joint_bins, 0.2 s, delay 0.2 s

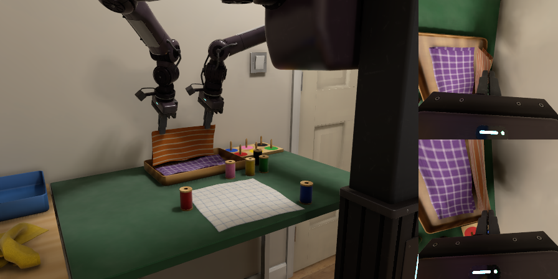R joints 84 -3 -109 53 -60 -10 54, 624 39 922, 33 3 -94, 94 5 33, 2. L joints 95 35 -122 82 -49 -9 52, 615 219 925, 34 2 -94, 94 6 34, 2. Torso joints 818. Base. Camera -472 554 1164, 88 -42 -24, -44 -90 -2

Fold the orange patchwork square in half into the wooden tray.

128 128 128 128 128 128 128 0 128 128 128 128 128 128 128 0 128 128 128 128
